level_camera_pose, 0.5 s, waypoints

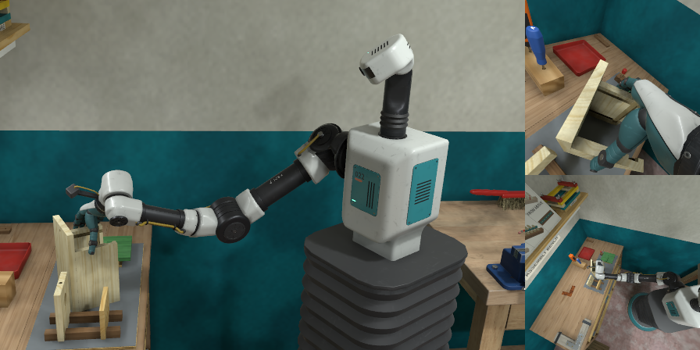R -440 776 1468, -23 97 -12, -49 -1 87, 96, tips 16 -27 115, 21 119 116, 4 120 117, -13 120 113, -28 115 95. Base. Camera 954, 2 36 93, 100 -4 0
R390694617477597488451499587096t500500500i500500500m500500500r500500500l500500500 B500500500

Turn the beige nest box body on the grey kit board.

R390694617474597495482500598096t500503502i499496502m500498501r499493503l500499501 B500500501
